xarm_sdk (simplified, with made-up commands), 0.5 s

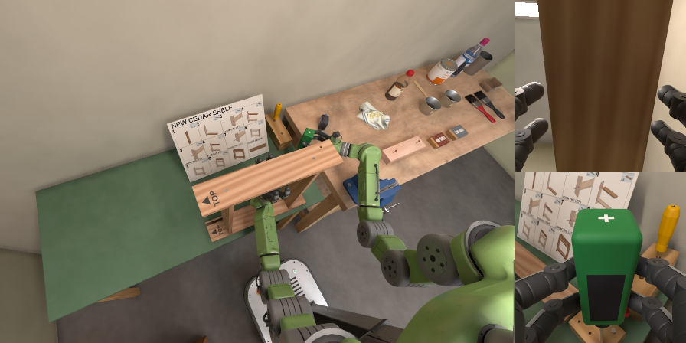R 628 -247 199, 73 59 -34, 63 -78 0, 34, tips 18 -21 144, 18 29 147, -18 28 147, -18 -23 144. L 480 44 406, 0 0 100, 100 -6 0, 100, tips 19 58 147, 18 -58 147, -18 -58 146, -18 58 147. Base. Camera 273 283 1035, 34 -29 -90, -45 -88 11
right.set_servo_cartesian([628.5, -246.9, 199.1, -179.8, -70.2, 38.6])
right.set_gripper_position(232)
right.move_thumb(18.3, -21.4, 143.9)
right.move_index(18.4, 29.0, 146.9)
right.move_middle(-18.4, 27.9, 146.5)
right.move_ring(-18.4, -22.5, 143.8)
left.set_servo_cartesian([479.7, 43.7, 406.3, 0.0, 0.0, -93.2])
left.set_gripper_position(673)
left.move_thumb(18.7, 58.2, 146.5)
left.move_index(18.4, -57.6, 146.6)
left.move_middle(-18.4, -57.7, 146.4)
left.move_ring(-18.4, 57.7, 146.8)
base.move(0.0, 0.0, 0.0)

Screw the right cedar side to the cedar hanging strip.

right.set_servo_cartesian([627.8, -246.2, 257.8, -177.8, -71.1, 37.2])
right.set_gripper_position(131)
right.move_thumb(18.4, 17.9, 121.2)
right.move_index(17.4, -29.0, 107.9)
right.move_middle(-19.4, -29.1, 108.5)
right.move_ring(-19.4, 28.6, 106.8)
left.set_servo_cartesian([482.2, 43.8, 406.3, 0.0, 0.0, -93.2])
left.set_gripper_position(674)
left.move_thumb(18.8, 58.5, 146.5)
left.move_index(18.4, -57.5, 146.5)
left.move_middle(-18.4, -58.1, 146.3)
left.move_ring(-18.4, 58.0, 146.8)
base.move(0.1, 0.0, 0.0)
